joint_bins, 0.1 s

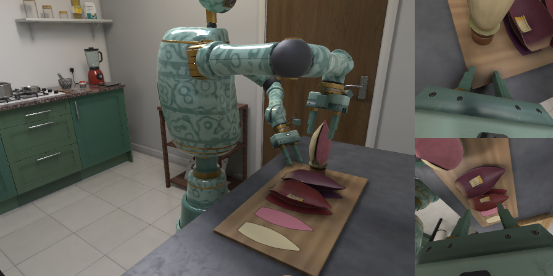R joints 99 47 -101 108 -128 122 -30, 403 -264 213, -19 -22 -96, 75 -66 0, 57. L joints 62 20 -105 107 35 -55 68, 365 -71 27, 34 -55 -76, -85 -53 0, 40. Torso joints 416. Base. Camera 177 -1156 512, -14 93 -34, 99 13 -4

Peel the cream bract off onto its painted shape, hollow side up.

131 128 128 131 130 126 117 132 128 128 128 128 128 128 128 92 128 128 128 128
